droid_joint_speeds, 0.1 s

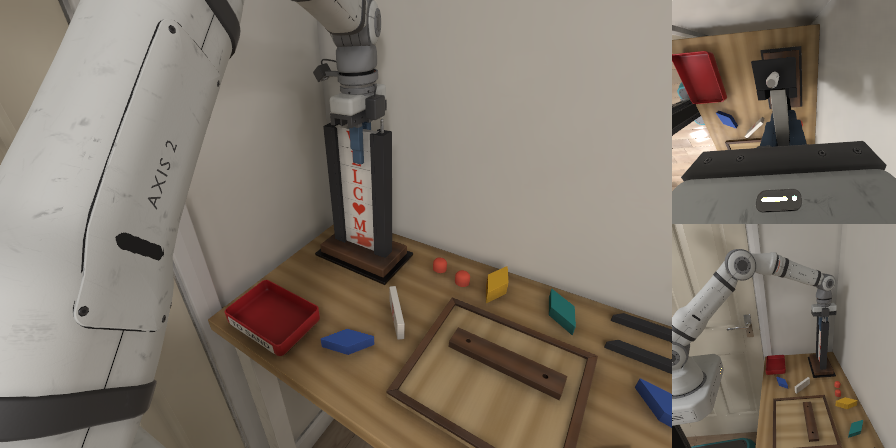R joints -14 43 69 0 68 -70, 696 163 246, 0 0 -100, 100 -10 0, 11. Torso joints 536. Base. Camera 113 -180 526, 68 49 -54, 54 -84 -8

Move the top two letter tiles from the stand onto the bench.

[0.00, -0.06, -0.11, 0.00, 0.17, 0.00, 1.00, 0.000, 0.000, 0.000, 0.00]
